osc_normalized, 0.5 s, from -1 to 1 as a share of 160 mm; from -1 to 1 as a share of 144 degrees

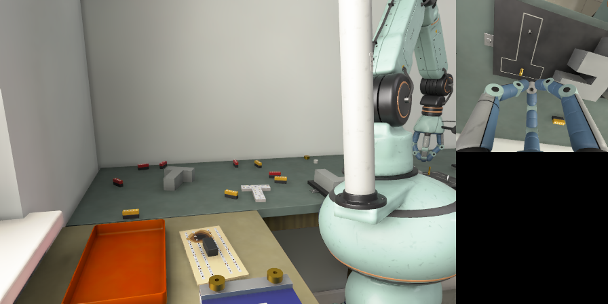R -22 -480 77, 0 0 -100, 75 66 1, 12, tips 0 -14 146, 12 7 145, -12 7 145. Base. Camera -327 775 381, 70 -67 -25, -70 -72 0

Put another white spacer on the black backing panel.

[-0.099, -0.091, -0.076, 0.000, 0.000, 0.000, 1.00, 0.000, 0.000, 0.000, 0.000, 0.000, 0.000, 0.000, 0.000, 0.000, 0.000, 0.000, 0.000]
